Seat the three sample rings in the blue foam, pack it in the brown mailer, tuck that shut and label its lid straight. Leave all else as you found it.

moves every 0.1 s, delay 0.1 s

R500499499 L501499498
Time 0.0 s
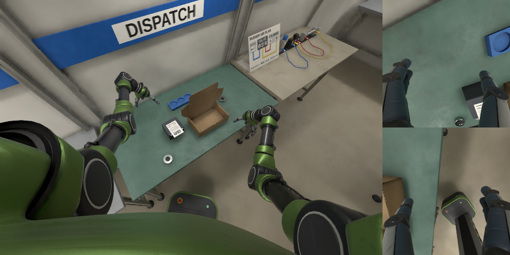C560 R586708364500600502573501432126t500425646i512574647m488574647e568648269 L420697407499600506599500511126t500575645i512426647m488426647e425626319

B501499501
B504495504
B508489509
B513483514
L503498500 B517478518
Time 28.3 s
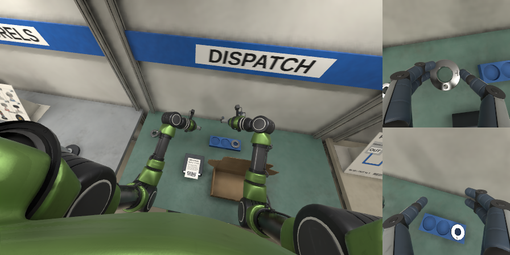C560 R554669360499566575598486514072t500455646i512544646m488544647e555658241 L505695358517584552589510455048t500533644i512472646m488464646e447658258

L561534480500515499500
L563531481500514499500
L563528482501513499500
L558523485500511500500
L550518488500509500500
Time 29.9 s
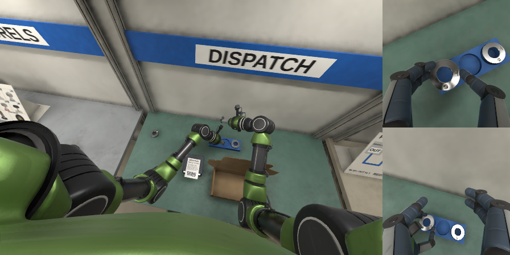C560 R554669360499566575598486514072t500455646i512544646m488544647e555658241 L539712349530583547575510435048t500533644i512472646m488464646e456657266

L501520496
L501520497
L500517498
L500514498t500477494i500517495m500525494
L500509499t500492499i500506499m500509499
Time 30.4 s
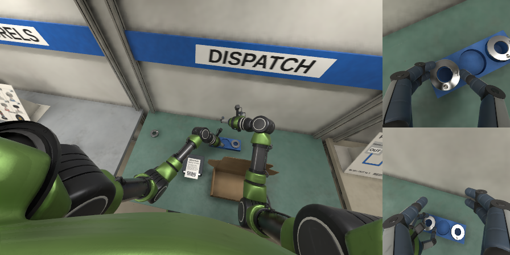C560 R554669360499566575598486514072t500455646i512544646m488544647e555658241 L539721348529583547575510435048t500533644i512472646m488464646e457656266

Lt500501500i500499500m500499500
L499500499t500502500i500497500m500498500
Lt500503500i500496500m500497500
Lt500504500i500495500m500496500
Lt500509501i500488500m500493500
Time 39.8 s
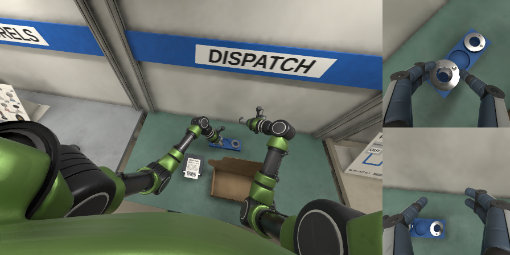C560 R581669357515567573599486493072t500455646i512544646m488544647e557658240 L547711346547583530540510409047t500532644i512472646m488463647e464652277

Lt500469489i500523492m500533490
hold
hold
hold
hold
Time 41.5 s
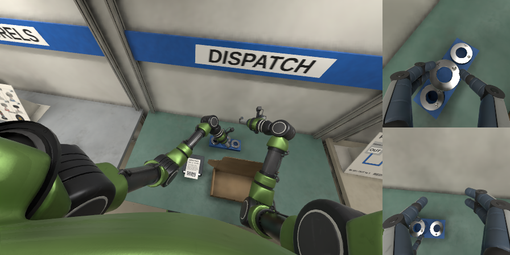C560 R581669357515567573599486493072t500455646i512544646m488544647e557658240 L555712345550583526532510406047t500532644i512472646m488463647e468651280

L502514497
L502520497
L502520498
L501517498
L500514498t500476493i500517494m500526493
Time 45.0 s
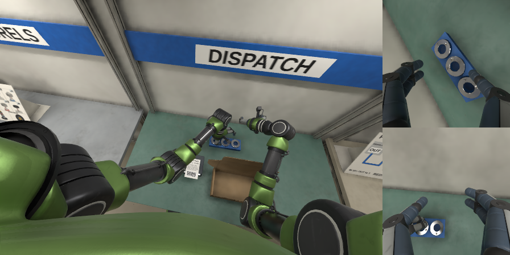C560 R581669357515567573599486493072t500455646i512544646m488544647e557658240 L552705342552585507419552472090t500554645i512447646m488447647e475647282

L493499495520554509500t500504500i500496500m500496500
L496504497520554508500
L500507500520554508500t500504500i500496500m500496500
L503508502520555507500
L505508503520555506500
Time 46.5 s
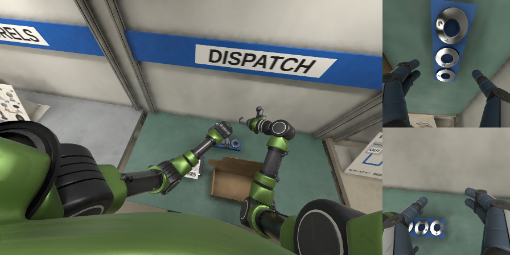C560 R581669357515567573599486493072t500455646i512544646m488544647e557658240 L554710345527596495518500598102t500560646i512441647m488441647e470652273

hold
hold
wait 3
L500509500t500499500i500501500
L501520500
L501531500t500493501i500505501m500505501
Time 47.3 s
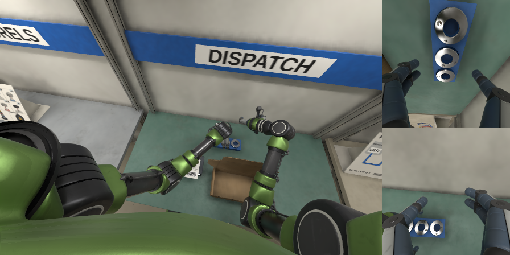C560 R581669357515567573599486493072t500455646i512544646m488544647e557658240 L554713345527596495518500598101t500559646i512442647m488441647e471652274

L501535500t500497500i500503500m500503500
L500534500t500493501i500506501m500505501
L500529500t500483500i500514500m500513500
L499519499t500496500i500503500m500502500
Lt500506499i500496499m500497499
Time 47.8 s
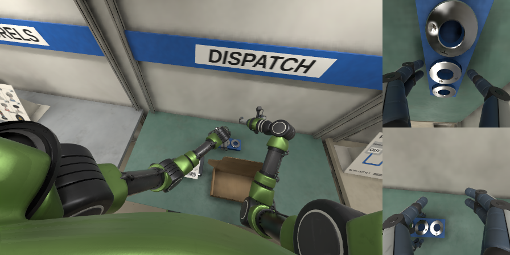C560 R581669357515567573599486493072t500455646i512544646m488544647e557658240 L555726345527596495518500598076t500546646i512453647m488452647e473650276

hold
L499500499t500496499i500504499m500504499
Lt500489500i500512500m500511500
Lt500488500i500512500m500512500
Lt500488500i500512500m500512500
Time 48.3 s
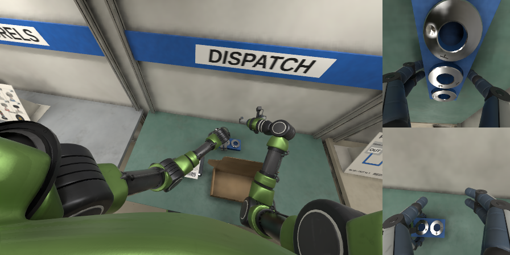C560 R581669357515567573599486493072t500455646i512544646m488544647e557658240 L555727345527596495518500598073t500545646i512455647m488455647e473650276

Lt500499500i500501500m500501500
Lt500487498i500510499m500509499
Lt500474495i500520498m500519498
Lt500464490i500529495m500528495
Lt500466491
Lt500465491i500530495m500529495
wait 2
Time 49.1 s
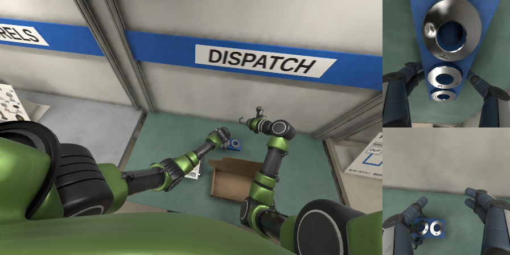C560 R581669357515567573599486493072t500455646i512544646m488544647e557658240 L555727345527596495518500598069t500542645i512456646m488456646e473650276

R509501494501503502500 L499490499500499500500
R520503489502507504500 L498481499
R534505482503512506500 L498471500
R542505478504514507500 L495463501501498499500
R541505478504514506500 L484455503500495499500
R534504481504512505500 L472449506500492499500
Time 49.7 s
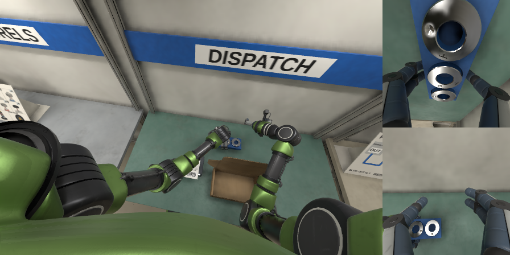C560 R592671351519565573598493481072t500455646i512544646m488544647e556658235 L554719345527596496517500599069t500542645i512456646m488456646e470652273

R521503488502508503500 L463445509500491500500
L459443511500491500500
L459441513500492500500
R499499499500501500500 L462440514500492500500
L466438515500493500500
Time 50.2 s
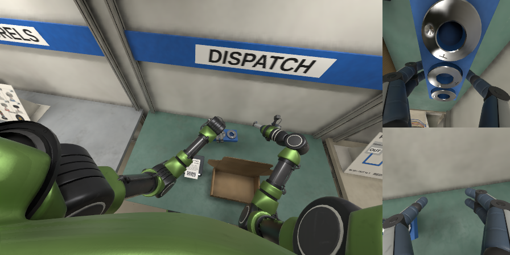C560 R599672348523564573596497472072t500455646i512544646m488544647e556658234 L540698350528596499504500600069t500542645i512456646m488456646e463654271

L469436515500494500500
L474434516500495500500
L479432517
L485431518500497500500
L491431518
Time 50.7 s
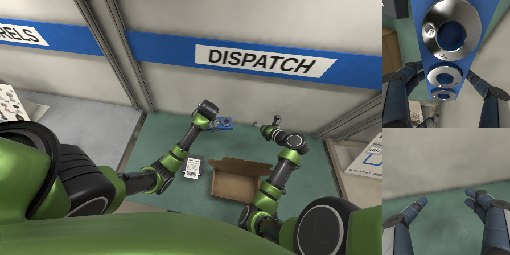C560 R599672348523564573596497472072t500455646i512544646m488544647e555658234 L529673356528596501497500600069t500542645i512456646m488456646e465653277

L499430519
L506432518
L512439517500501500500
L514450514
L511467508
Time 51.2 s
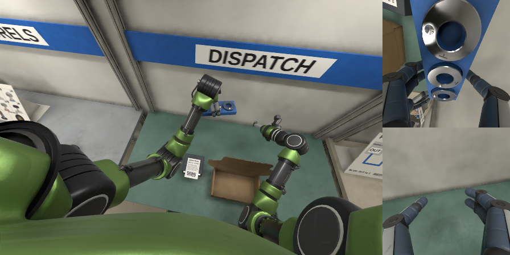C560 R599672347523565573596497472072t500455646i512544646m488544647e555658233 L531645365528596501496500600069t500542645i512456646m488456646e474644291

L505481503500501500500
hold
hold
hold
hold
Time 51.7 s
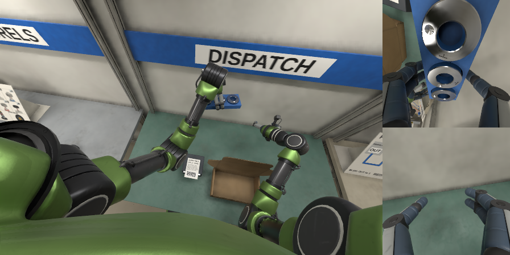C560 R599672347523565573596497472072t500455646i512544646m488544647e555658233 L532642366528596501497500600069t500542645i512456646m488456646e477642293

hold
L499497499
B496497500
B488492500
B479486500
B470481500
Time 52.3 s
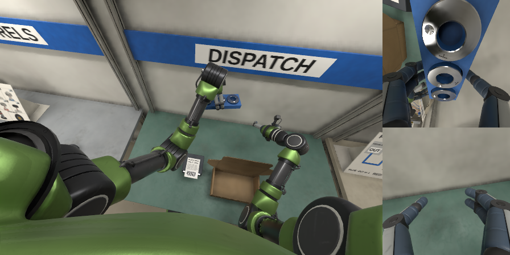C560 R600672346523565572596497472072t500455646i512544646m488544647e556658229 L533642365528596500497501600069t500542645i512456646m488456646e478642289

B462476500
B455472501
B450468501
B446465501
B443463500
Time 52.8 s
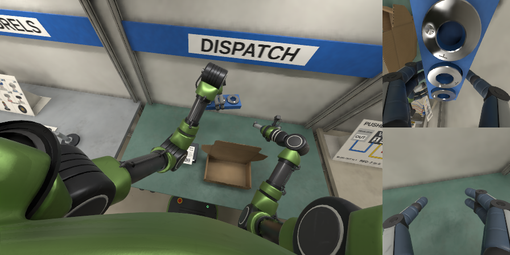C560 R599672347523564573596497472072t500455646i512544646m488544647e555658233 L533642365528596501497500600069t500542645i512456646m488456646e477642293

B441462500
B440462500
B441462501
B443464501
B447466500
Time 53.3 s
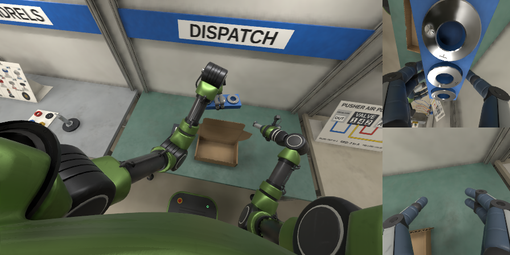C560 R599672348523564573596497472072t500455646i512544646m488544647e556658230 L532642366528596501497500600069t500542645i512456646m488456646e477642291

B452469500
B458473500
B465478501
B473483500
B482488500
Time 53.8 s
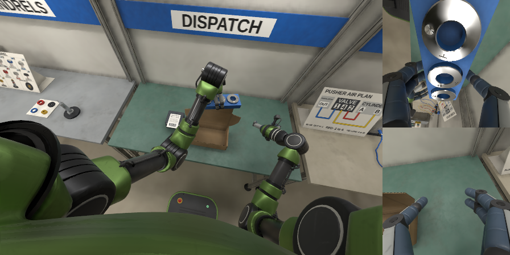C560 R599672349523564573596498472072t500455646i512544646m488544647e555658235 L532642367528596501497500600069t500542645i512456646m488456646e476642295

R498499500 B490493500
hold
hold
hold
hold
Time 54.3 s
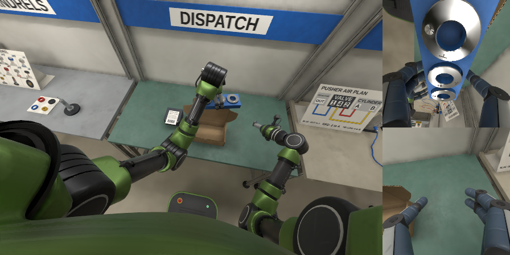C560 R599672348523565573596497472072t500455646i512544646m488544647e555658233 L532642366528596501497500600069t500542645i512456646m488456646e476642293

hold
hold
hold
hold
hold
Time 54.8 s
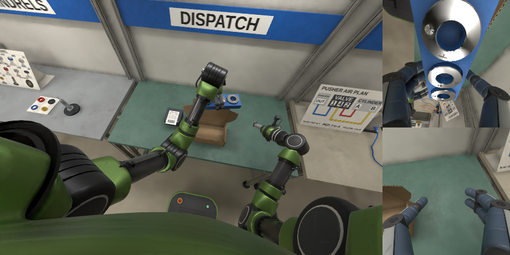C560 R599672347523564573596497472072t500455646i512544646m488544647e555658234 L533642366528596501497500600069t500542645i512456646m488456646e476642294

hold
hold
hold
L498498497
L496511494500503500500
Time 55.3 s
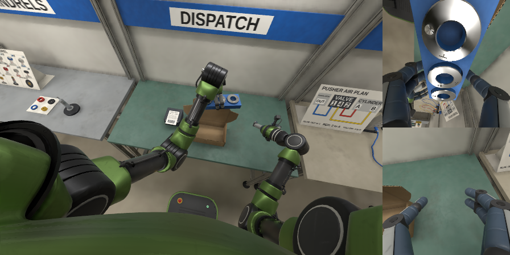C560 R599672347523565573596497472072t500455646i512544646m488544647e555658233 L533642366528596501497500600069t500542645i512456646m488456646e476642293

L493527490500506500500
L489545487500510500500
L487556485500511500500
L486562485500511500500
L486565486500510499500
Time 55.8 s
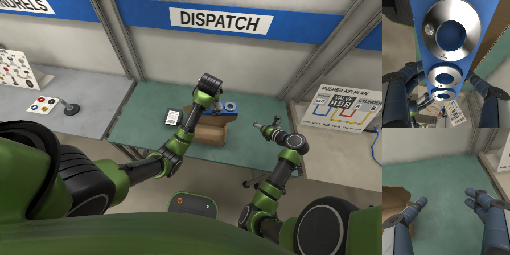C560 R599672347523565573596497472072t500455646i512544646m488544647e555658233 L529660362527596497509500600069t500542645i512456647m488456646e468649284

L486566488501508499500
L486566490501507499500
L487566491501505500500
L487565491500504500500
L488559492
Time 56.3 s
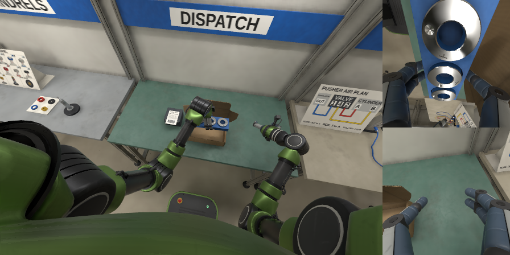C560 R599672347523565573596497472072t500455646i512544646m488544647e555658233 L525686358527596495518500598069t500542645i512456647m488456646e459655273

L490549492
L493530494
L496514496
hold
hold
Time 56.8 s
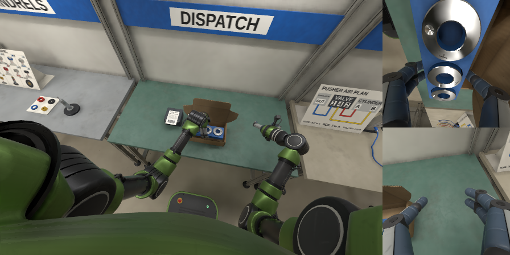C560 R599672347523565573596497472072t500455646i512544646m488544647e555658233 L522703356527596494520500598069t500542645i512456647m488456646e456656269

hold
hold
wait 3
L501504510
L504513520
L505525525
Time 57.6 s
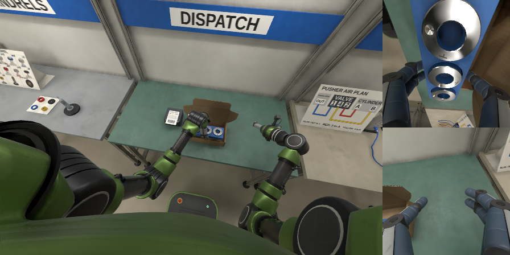C560 R599672348523564573596497472072t500455646i512544646m488544647e556658234 L523705359527596494520500598069t500542645i512456647m488456646e458655272

L504534522500501499500
L502538515
L500538508
L499533502
L499529499t500474495i500523496m500523497
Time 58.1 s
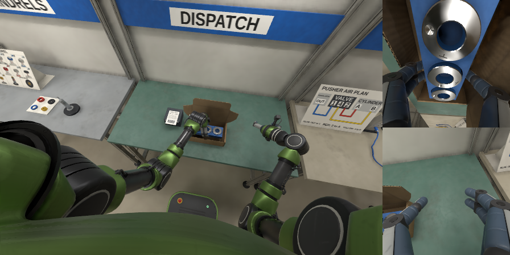C560 R599672347523565573596497472072t500455646i512544646m488544647e555658233 L524719365528596493521501598069t500542645i512456647m488456646e461653278

L499518499t500491500i500508500m500508500
Lt500501500i500499500m500499500
Lt500502500i500498500m500498500
Lt500503500i500497500m500497500
Lt500504500i500497500m500497500
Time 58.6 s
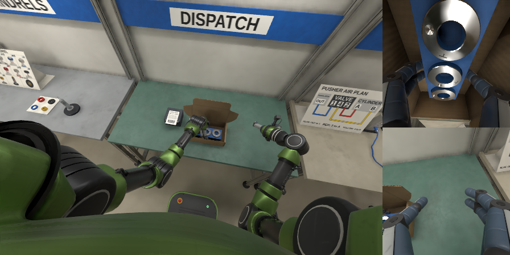C560 R599672348523564573596497472072t500455646i512544646m488544647e555658234 L524725366528596494521500598075t500545645i512453647m488453647e461653279

Lt500506500i500495500m500496500
Li500498500m500498500
hold
Lt500501500i500501500
hold
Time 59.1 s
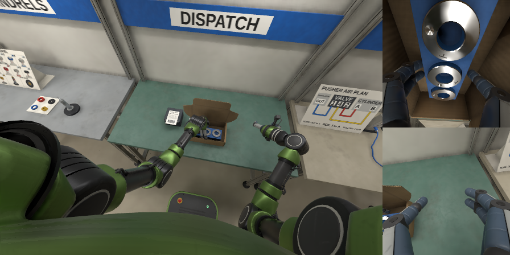C560 R599672348523564573596497472072t500455646i512544646m488544647e555658234 L524725366528596494520500598084t500551645i512450647m488450647e461653279

hold
R486499505499496500500 L499487498
R471499511497491501500i500501500m500501500 L499473497
R454499518495486501500 L499456494
R445499522493482501500t500499500 L497448490498497500500
R439499524493480501500 L497453489492485498500
R437499525493480502500 L496466490485470496500
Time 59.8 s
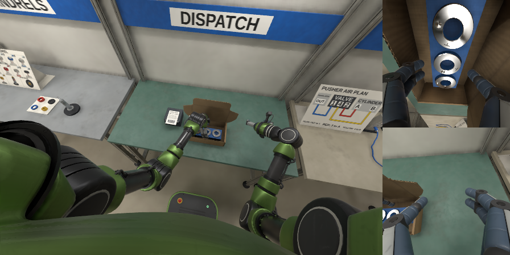C560 R583672355509570571599497490073t500454646i512544646m488545647e558658240 L524710363529596493516502599083t500551645i512450647m488450647e459654276

R436500525493480502500 L495477494480459494500
R438500525493480502500 L494482496478453493500t500499500i500501500m500501500
R444499523493482502500 L492484497478451492500
R453499519494485501500 L491485497478450491500t500498500
R469498511497490501500 L490485498479450490500t500499500
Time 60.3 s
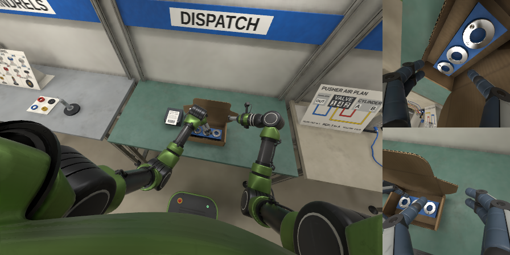C560 R560672364491576565599499514074t500454646i512544646m488545647e559655252 L522703361542590489463529588082t500550645i512451647m488451647e460653277

R483499505 L490484498480451490500i500501500m500501500
L489485497480452489500
L488485497480452489500m500501500
R500499499 L487486498481453488500
L486486499481453488500t500499500
